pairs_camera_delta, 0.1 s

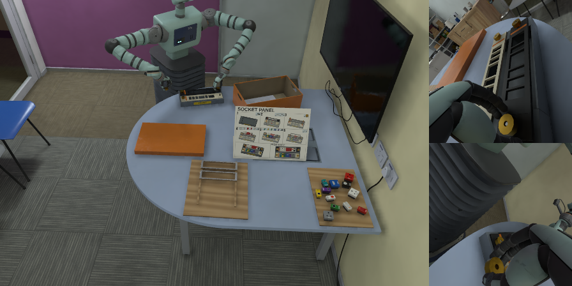R -319 -362 2266, -1 73 68, 68 -49 54, 16, tips 13 24 104, 20 53 105, 5 53 105. L 26 -386 2404, 0 72 69, 67 -51 54, 37, tips 13 -14 105, 20 -64 105, 5 -64 105. Base. Camera 1419, 2 -73 -68

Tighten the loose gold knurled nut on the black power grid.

R: position x=+0 y=+0 z=+0 grip=-15 thumb thumb_x=+2 thumb_y=+20 thumb_z=-7 index index_x=-2 index_y=-9 index_z=-3 middle middle_x=-1 middle_y=-10 middle_z=-4 | L: position x=-2 y=-1 z=+1 rotation rx=-0.1 ry=-12.1 rz=-10.6 grip=+1 thumb thumb_x=+1 thumb_y=+0 thumb_z=+0 index index_x=+0 index_y=+0 index_z=+0 middle middle_x=+0 middle_y=+1 middle_z=+0 | base forward=+0 left=+0 turn_left=+0.0
